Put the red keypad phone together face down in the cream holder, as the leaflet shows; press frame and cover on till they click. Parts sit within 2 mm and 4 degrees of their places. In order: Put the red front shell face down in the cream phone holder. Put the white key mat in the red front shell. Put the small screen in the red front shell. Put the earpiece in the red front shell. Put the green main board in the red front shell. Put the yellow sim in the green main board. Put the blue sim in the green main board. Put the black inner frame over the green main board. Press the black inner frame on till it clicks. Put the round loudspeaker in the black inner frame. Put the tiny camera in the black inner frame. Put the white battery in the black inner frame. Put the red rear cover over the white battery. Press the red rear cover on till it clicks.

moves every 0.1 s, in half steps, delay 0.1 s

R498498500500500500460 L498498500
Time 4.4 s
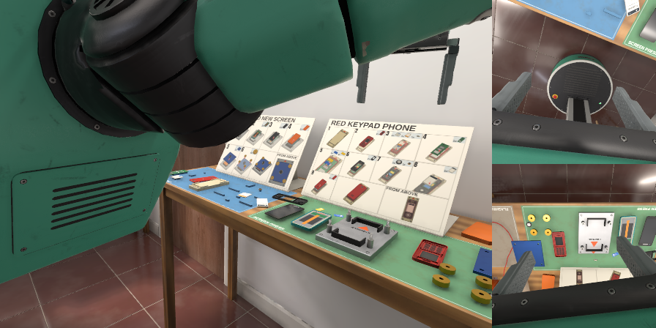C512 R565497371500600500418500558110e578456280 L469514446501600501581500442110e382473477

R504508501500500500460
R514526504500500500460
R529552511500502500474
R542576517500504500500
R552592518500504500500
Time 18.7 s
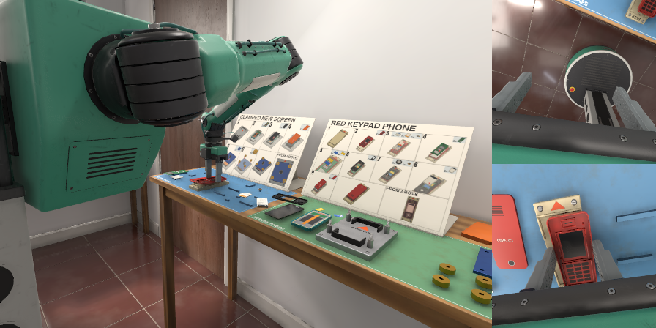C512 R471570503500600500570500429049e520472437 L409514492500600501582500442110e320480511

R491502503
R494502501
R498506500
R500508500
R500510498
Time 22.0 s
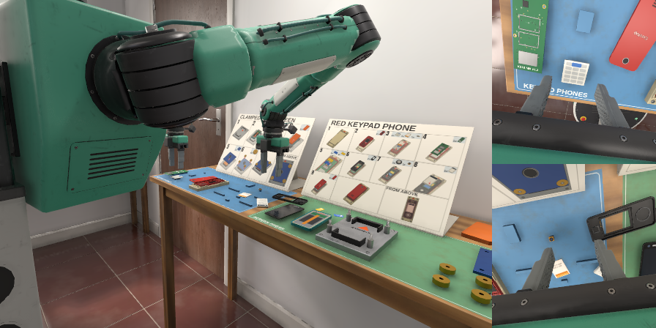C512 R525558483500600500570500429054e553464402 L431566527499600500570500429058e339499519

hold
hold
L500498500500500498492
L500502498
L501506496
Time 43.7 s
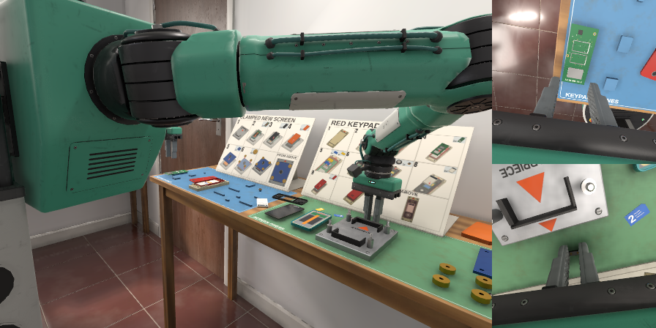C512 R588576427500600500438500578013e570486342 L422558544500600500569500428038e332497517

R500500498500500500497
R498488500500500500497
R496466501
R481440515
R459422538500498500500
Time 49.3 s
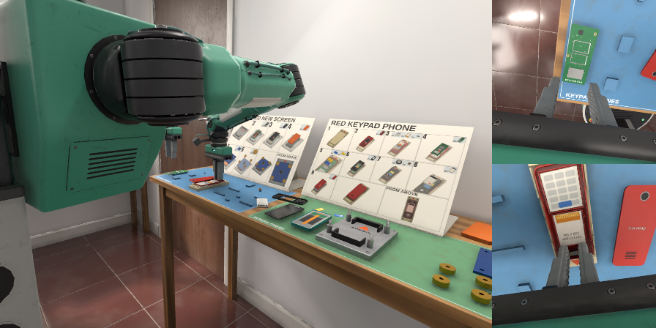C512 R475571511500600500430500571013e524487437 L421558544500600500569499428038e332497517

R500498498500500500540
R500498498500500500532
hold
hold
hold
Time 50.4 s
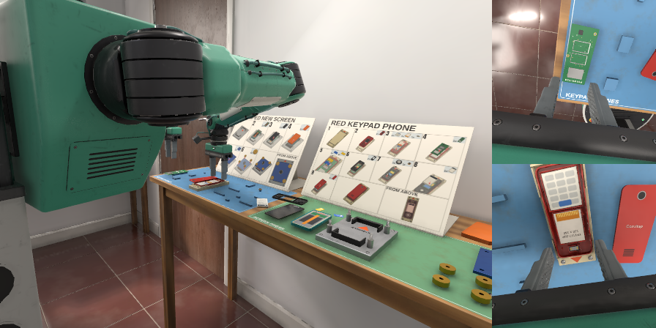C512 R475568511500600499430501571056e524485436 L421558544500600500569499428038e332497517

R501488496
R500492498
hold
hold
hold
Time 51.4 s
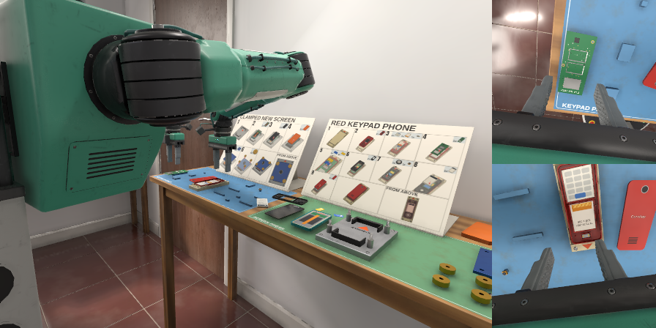C512 R484559504500600500430500571056e533479429 L425567545500600499569499427056e336501518

R594488420e580482422 L507532497
R594496420e574486419 L498514498
R596498422e568492416
R596498422e562498415
R594498422e557498412
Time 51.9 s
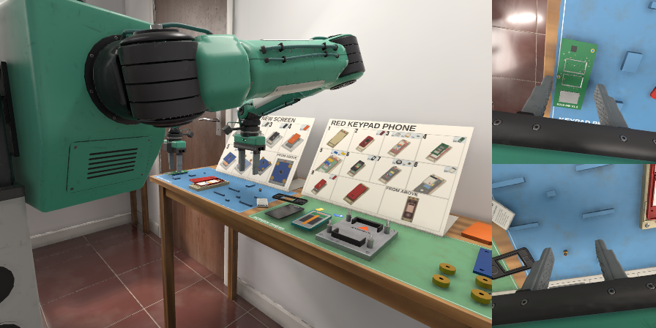C512 R509558484500600500430500571056e553475406 L425572545500600500568500427056e336503518

R589500425e548496415
R580500434
R558498453
R535498469
R515498484
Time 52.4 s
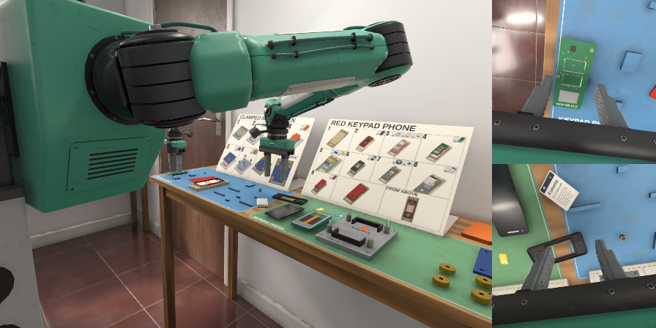C512 R527558469500600500430500571056e563475388 L426572545500600500568500427056e336503518

hold
hold
hold
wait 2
L503496496
hold
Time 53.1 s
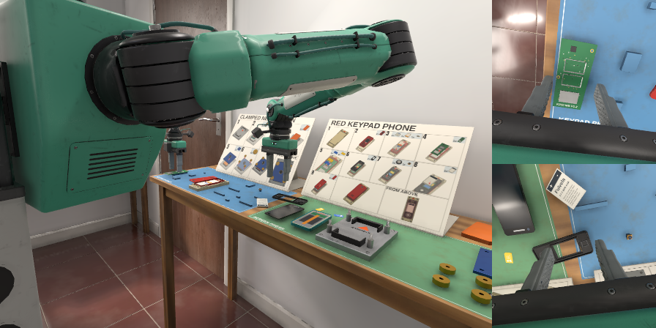C512 R527558468500600499430500571056e563475387 L426572545500600500568500427056e336503518

hold
hold
L498500498
L494504499
L492508499
L492508499500502500500
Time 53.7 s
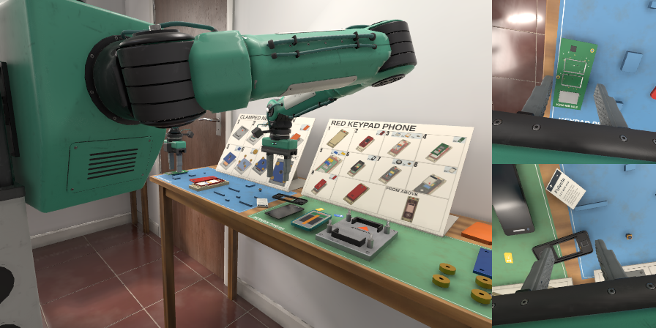C512 R527558469500600500430500571056e563475387 L425573545500600500568500427056e336503518

L494508497
L498508498
hold
L500500498
hold
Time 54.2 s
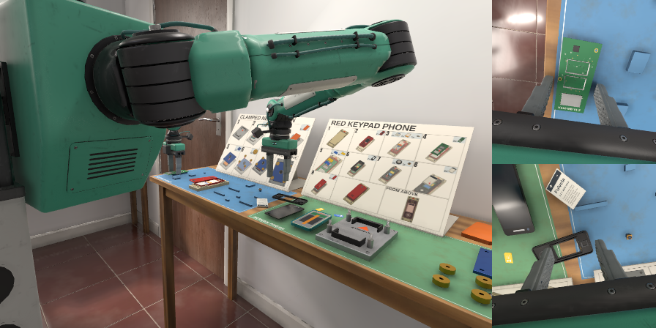C512 R527558469500600499430500571056e563475387 L424575545500600500568500426056e336504518

hold
L500498498500500500485
hold
L500498498502500500496
hold
L501492496500500500500
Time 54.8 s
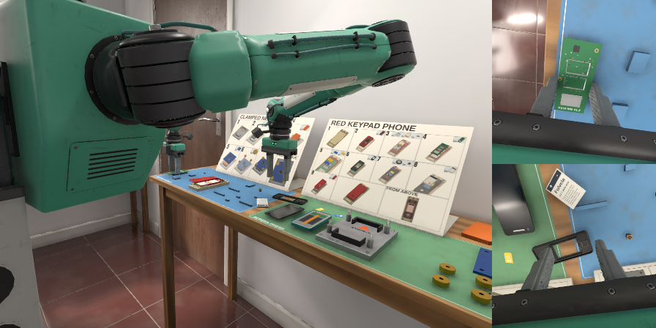C512 R527558469500600500430500571056e563475387 L425575545500600500568500426043e336504518

L501472494
L513454484e509480506
L542444456
L568450428
L583468412500498502500
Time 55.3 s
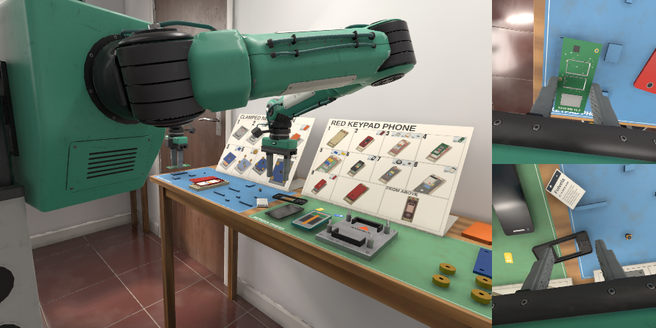C512 R527557469500600500430501571056e563475387 L432565537501600500568500426043e340501520

L588486407
L590496407500498500500e591508517
L586502408e591506513
L579512413500498500500e588510508
L566520428
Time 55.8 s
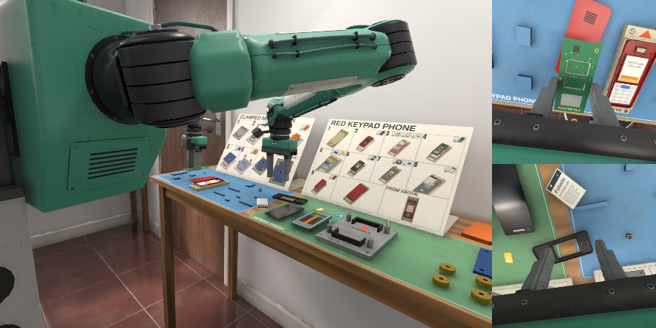C512 R528558469500600499430500571056e563475387 L454564515500600500569500428043e358502523

L542526456
L517524481
L503514494
hold
hold
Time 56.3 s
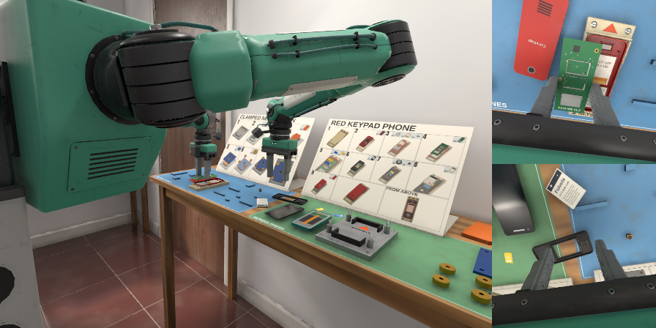C512 R527558469500600500430500571056e563475387 L461569507500600500569500428043e370506523

hold
hold
hold
L496498499
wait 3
L500498498
L503498494
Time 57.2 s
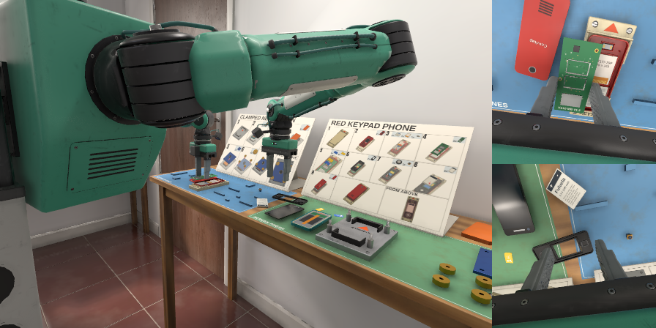C512 R528558468500600500430500571056e563475387 L461569507500600500569500428043e369506523

L508500491
L508500489
L508500491
L506498491
L506498491
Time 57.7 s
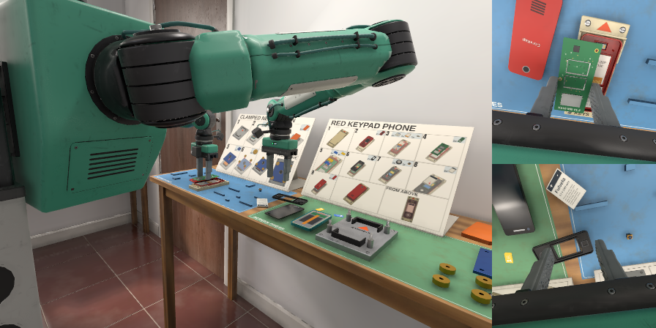C512 R528558468500600500430500571056e563475387 L463569505500600500569500428043e371506523

L508500489
L508500489
L508500491
L506500491
L506500491
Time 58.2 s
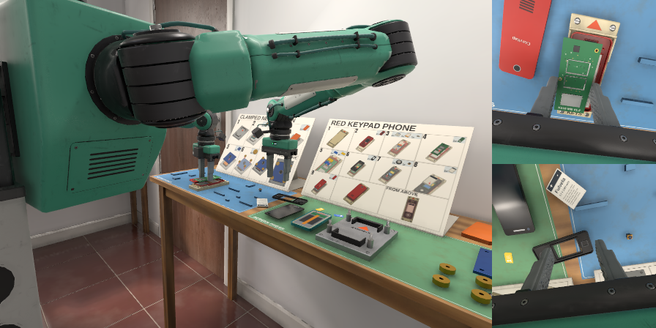C512 R528558468500600500430500571056e563475387 L465570503500600500569500428043e374507523

L508498489
L506500491
L503506494
L500510498
L498510500
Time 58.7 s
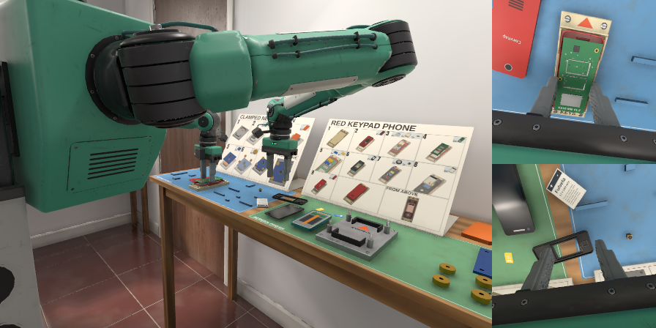C512 R528558468500600500430500571056e563475387 L467571501500600500569500428043e376508523

L498506500
L498498498
L498498500
hold
hold
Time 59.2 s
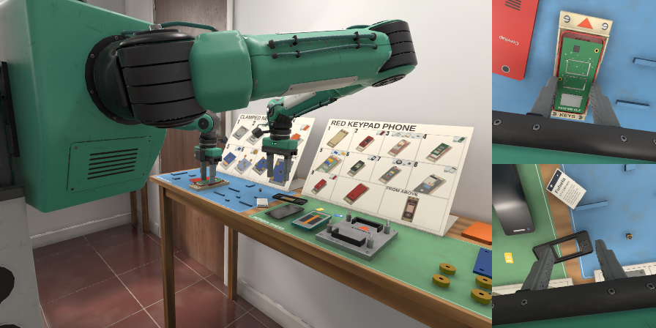C512 R528558468500600500430500571056e563475387 L467572501500600500569500428043e376508523

hold
hold
L498498498500500500513
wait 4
L500496500
L500490500
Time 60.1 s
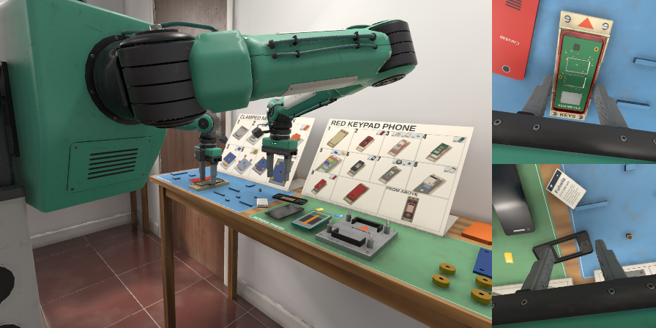C512 R528558468500600500430500571056e563475387 L467572501500600500569500428056e376508523

L498486498
L498486498
L498486498
L498486500
L498490500
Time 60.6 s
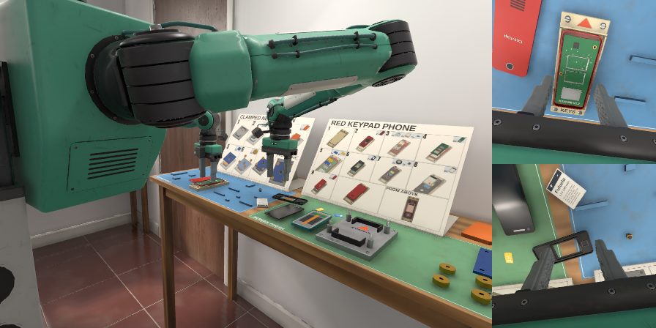C512 R528558468500600500430500571056e563475387 L467569501500600500569500428056e376507523

L498494498
hold
hold
R500498498500502500471 L498494498
R507498493500514500500 L494476497
R514498488500530500500 L480458497
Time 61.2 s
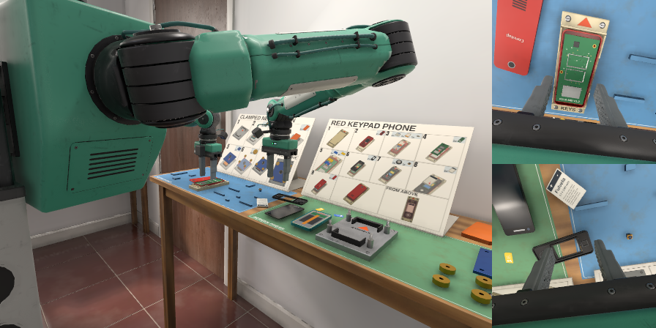C512 R528558468500600500430500572043e563475387 L467567501500600500569500428056e376506523

R523500481500552500500 L443452491
R530500478500570500500 L402460482
R530498478500578498500e508496475 L376474478
R528498478500580498500e505494479 L368488479
R528498480500580500500e505496479 L366498478
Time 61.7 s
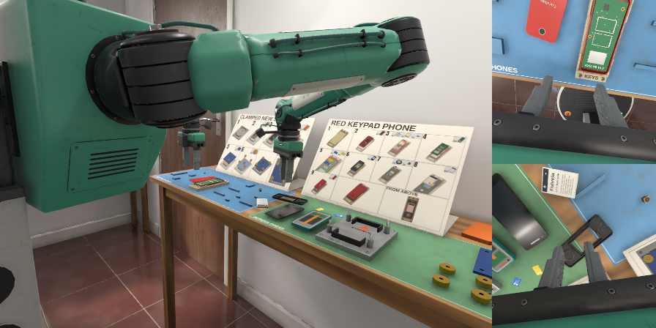C512 R534558464500600500474500596027e565474381 L449558498500600500569500428056e358502523

R525500482500580500500e505498483 L368500477
R525500482500580500500e505498483 L376500478
R525502482500580500500e502494486 L390500480
R525502482500580498500e503496484 L419500485
R525502484500580498500e502498486 L451500490
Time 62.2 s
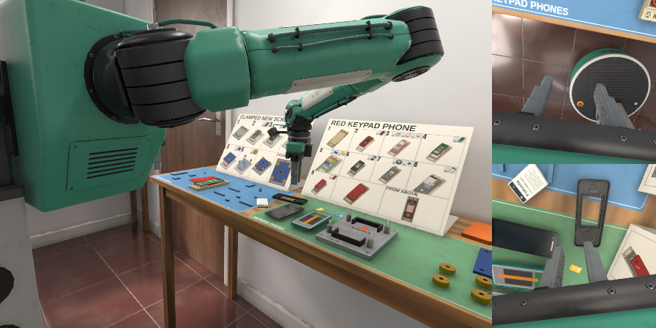C512 R542558459500600500552500585027e567472374 L413558493501600500569500428056e320499511

R525504482500580500500 L477500494
R525504484500580500500 L492498497500500500500
R523506481500580500500
R523506481500580500500
R523508483500580500500e502498490
